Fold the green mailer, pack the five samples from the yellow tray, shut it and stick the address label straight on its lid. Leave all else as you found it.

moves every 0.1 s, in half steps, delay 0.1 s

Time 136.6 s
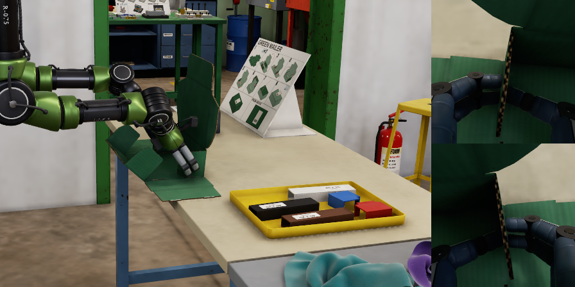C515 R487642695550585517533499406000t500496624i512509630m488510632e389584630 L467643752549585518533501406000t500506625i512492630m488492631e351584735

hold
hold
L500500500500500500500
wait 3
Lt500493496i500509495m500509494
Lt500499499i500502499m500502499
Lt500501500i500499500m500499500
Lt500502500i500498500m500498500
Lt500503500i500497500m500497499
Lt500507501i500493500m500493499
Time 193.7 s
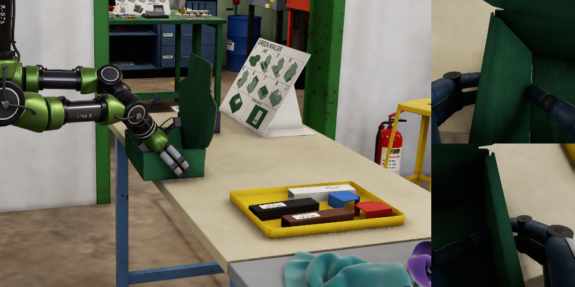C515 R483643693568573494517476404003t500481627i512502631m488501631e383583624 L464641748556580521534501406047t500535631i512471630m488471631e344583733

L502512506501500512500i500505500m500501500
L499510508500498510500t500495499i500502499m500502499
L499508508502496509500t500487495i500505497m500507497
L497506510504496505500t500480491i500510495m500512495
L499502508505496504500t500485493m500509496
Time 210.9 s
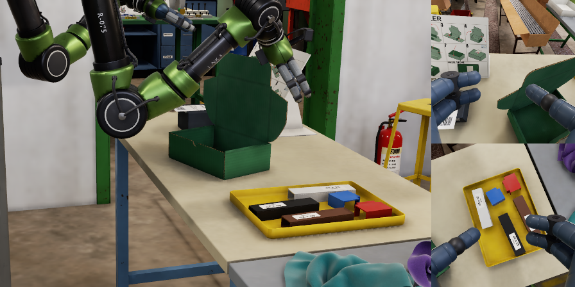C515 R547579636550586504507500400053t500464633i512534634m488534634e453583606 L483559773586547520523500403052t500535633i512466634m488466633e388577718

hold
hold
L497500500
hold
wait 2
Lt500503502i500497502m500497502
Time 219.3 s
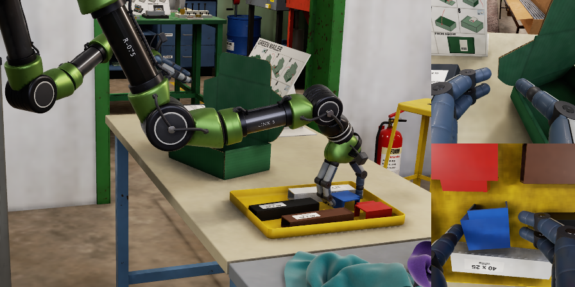C515 R574639644500600500413500450071t500440646i512527647m488528647e475591614 L479595771586547520523500403032t500525645i512477646m488476647e381596709

Ri500491498m500491498
Ri500492497m500492497
Ri500492497m500492497
Ri500492497m500492497
Ri500492497m500492497
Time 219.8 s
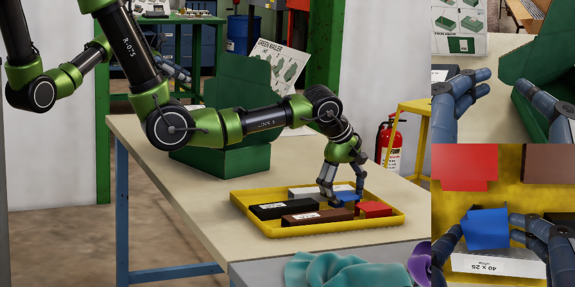C515 R574639644500600500413500450057t500440646i512514643m488514643e475591614 L479595771586547520523500403032t500525645i512477646m488476647e381596709

Ri500492497m500492497
Rt500502500i500492496m500492496
Rt500505500i500492496m500492496
Rt500507501i500492496m500492496
Rt500510501i500492496m500492496
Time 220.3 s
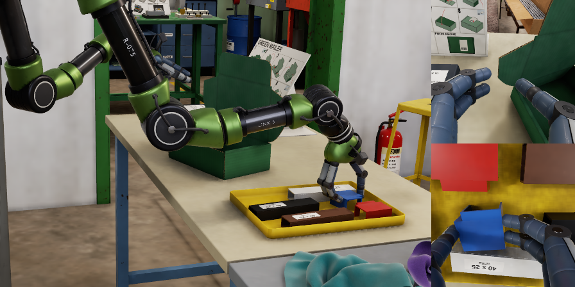C515 R574639644500600500413500450053t500436644i512506640m488506640e475591614 L479595771586547520523500403032t500525645i512477646m488476647e381596709

R497494500t500513502
R497480500
R499460498
R501436502
R502418503500498500500
R497410510500492500500
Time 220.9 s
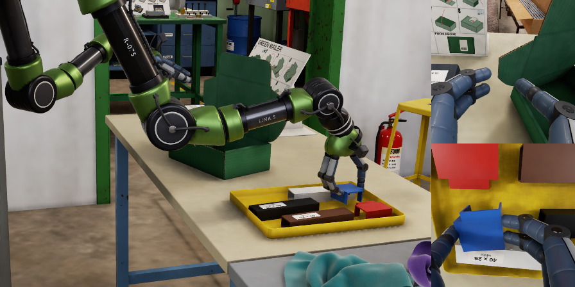C515 R574632644500600500413500450052t500436644i512506640m488506640e477590614 L479595771586547520523500403032t500525645i512477646m488476647e381596709

R489414516500484500500
R475432526500470500500
R464452535500460500500
R454472545500448500500
R449484548501442502500
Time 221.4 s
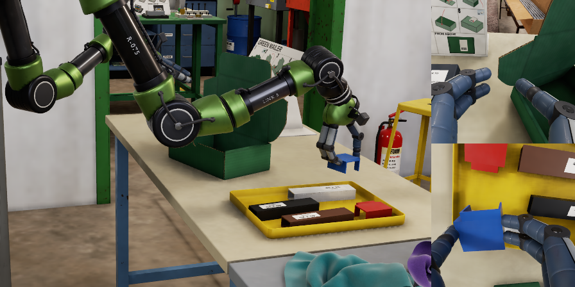C515 R570617649500600500424500435052t500436644i512506640m488506640e478589616 L479595771586547520523500403032t500525645i512477646m488476647e381596709

R446490551501438502500
R444494552501438502500
R444494552500438500500
R444494552500438500500
R444494552501438502500
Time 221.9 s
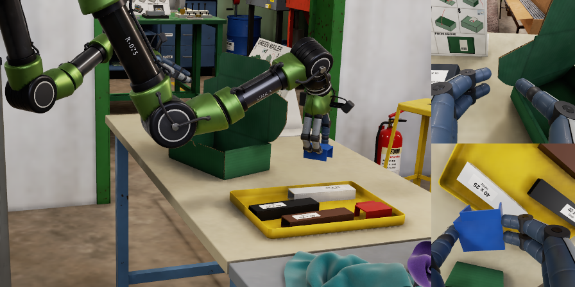C515 R560615659500600500458500409052t500436644i512506640m488506640e476590617 L479595771586547520523500403032t500525645i512477646m488476647e381596709

R444494552501440502500
R444492552501440502500
R444492552500440500500
R442494556500442500500
R440496560501448502500
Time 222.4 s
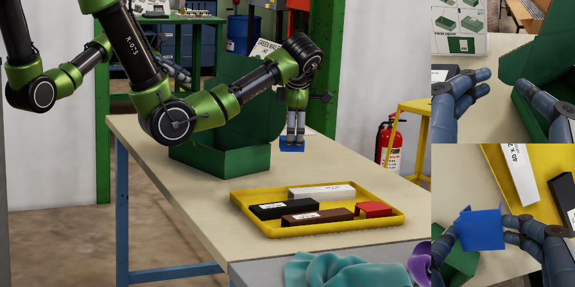C515 R548614671500600500503500400052t500436644i512506640m488506640e475590621 L479595771586547520523500403032t500525645i512477646m488476647e381596709

R437498569501456502500
R435500576501466502500
R433502585501474502500
R431504589500478500500
R429504593500480500500
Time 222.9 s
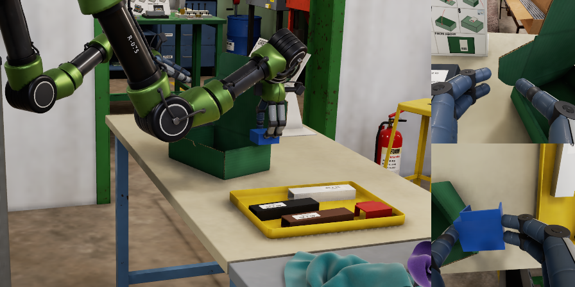C515 R534614687500600500535500406052t500436644i512506640m488506640e473590627 L479595771586547520523500403032t500525645i512477646m488476647e381596709

R431504594500482500500
R431504594501484502500
R429504593501484502500
R429504593503482500500
R429502593503482500500
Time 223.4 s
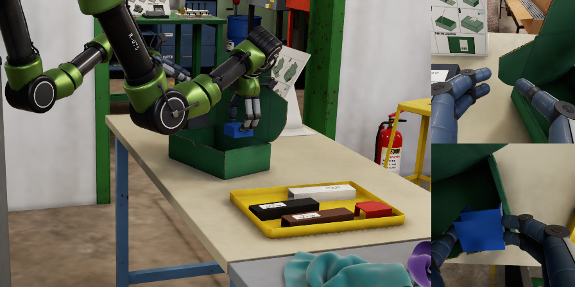C515 R519615708500600499548499412052t500436644i512506640m488506640e469588635 L479595771586547520523500403032t500525645i512477646m488476647e381596709

R431504594502482499500
R429504593500482500500
R431504594500482500500
R433502587501484502500
R453502560503490500500
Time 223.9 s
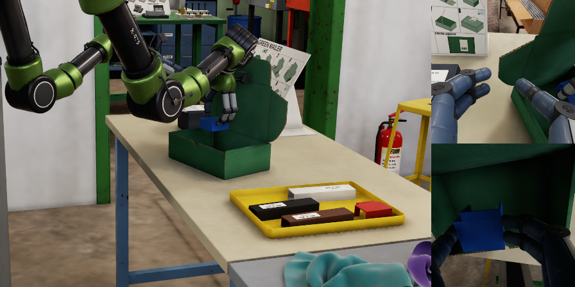C515 R502617731500600499561499421052t500436644i512506640m488506640e467583649 L478595771586547520523500403032t500525645i512477646m488476647e381596709

R476500528503494500500
hold
hold
hold
hold
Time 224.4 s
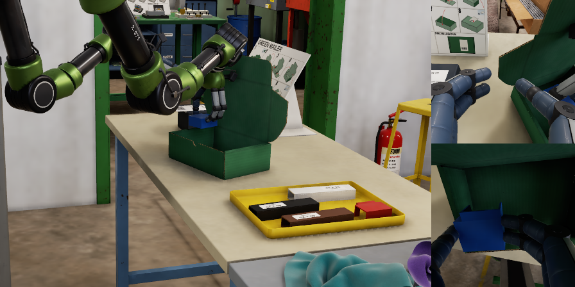C515 R498617737500600500564500423052t500436644i512506640m488506640e466582651 L478595771586547520523500403032t500525645i512477646m488476647e381596709

hold
hold
R500496497
hold
hold
hold
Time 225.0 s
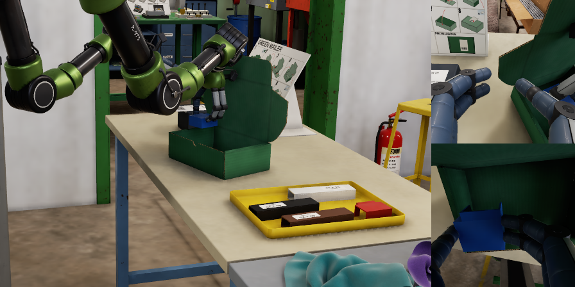C515 R498617737500600500564500423052t500436644i512506640m488506640e466582651 L478595771586547520523500403032t500525645i512477646m488476647e381596709

R514524509
R526550521
R531570524
R526572521
R517566512
R509560506
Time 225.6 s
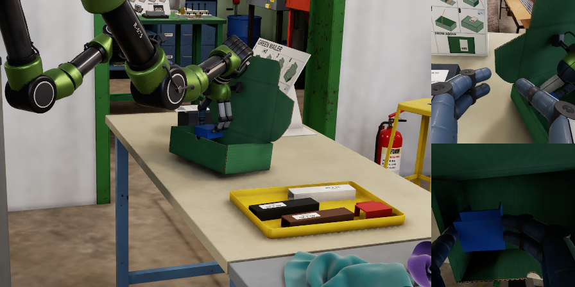C515 R502627741500600500564500423052t500436644i512506640m488506640e469579654 L479595771586547520523500403032t500525645i512477646m488476647e381596709

R503548500
R502536499
R500528497
R500524497
hold
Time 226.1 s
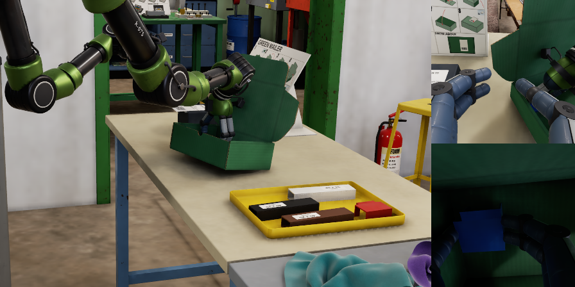C515 R504638742500600500564500423052t500436644i512506640m488506639e469578655 L478595771586547520523500403032t500525645i512477646m488476647e381596709

hold
Rt500506502
Rt500508503
hold
Rt500511502i500508503m500508503
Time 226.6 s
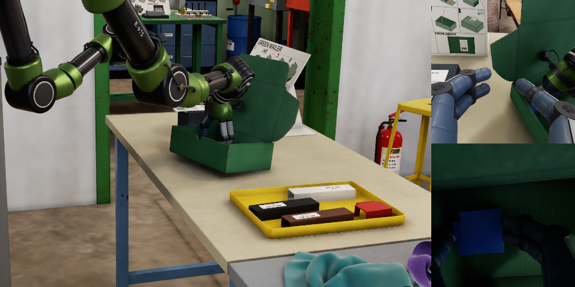C515 R504639742500600501564501423053t500435645i512505640m488505639e469578655 L478595771586547520523500403032t500525645i512477646m488476647e381596709

Rt500513502i500505501m500505501
Rt500513502i500504500m500504500
Rt500512501i500504499m500504499
R499502496t500509501i500504499m500504499
Rt500505500i500504499m500504499
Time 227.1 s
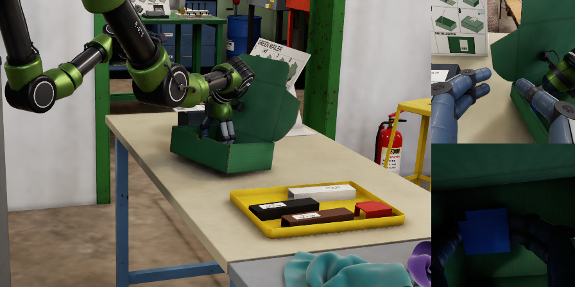C515 R504639742500600501564501423053t500445646i512515641m488515640e469578655 L478595771586547520523500403032t500525645i512477646m488476647e381596709

Rt500499500i500505500m500505500
hold
Rt500492499i500508502m500508502
Rt500494499i500508502m500508502
Ri500504502m500504502
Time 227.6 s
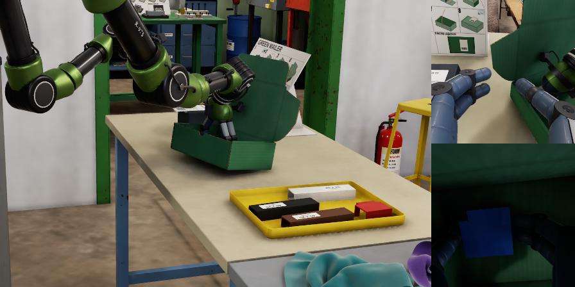C515 R504640742500600500564500423064t500441646i512522642m488522641e469578655 L479595771586547520523500403032t500525645i512477646m488476647e381596709

R499498498i500501502m500500502
Rt500501500
hold
R499498498i500501501m500500501
R496492501i500501501m500501501
R495484504i500501501m500501501
R495472504i500501501m500501501
R496458501i500501501m500501501
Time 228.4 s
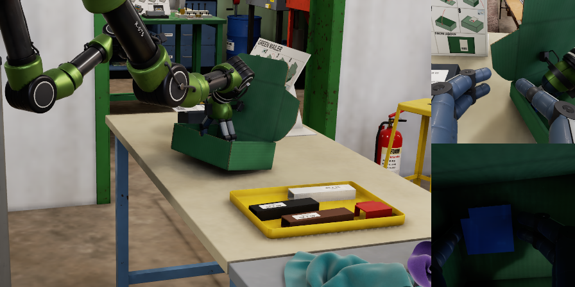C515 R503639742500600500564500423069t500440645i512526645m488525644e469578655 L478595771586547520523500403032t500525645i512477646m488476647e381596709

R496436495i500501501m500502501
R496418491i500501501m500502501
R495400486m500501501
R494398485m500501501
R495426486
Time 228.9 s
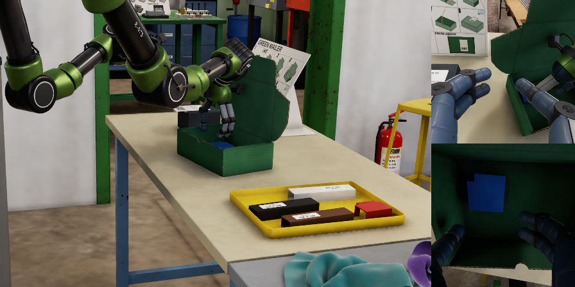C515 R503625742500600500564500423071t500440645i512528646m488527646e469578654 L478595771586547520523499403032t500525645i512477646m488476647e381596709

R497462492
hold
hold
hold
R508494477510486480500t500505500i500506500m500506500
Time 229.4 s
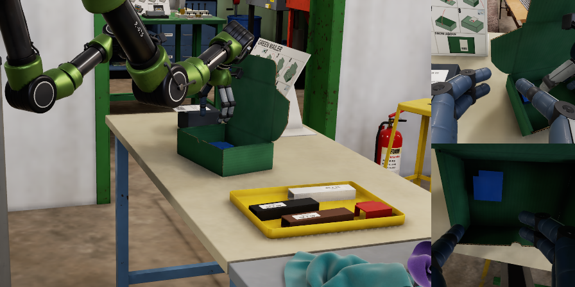C515 R502616741500600500564500423071t500440645i512528647m488528646e469578655 L478595771586547520523499403032t500525645i512477646m488476647e381596709

R515490456520472457500t500513500
R521488437526462441500t500513500
R521486432522458436500t500512500i500502500m500502500
R526488428515456436500t500512500
R529488426509454436500t500503500
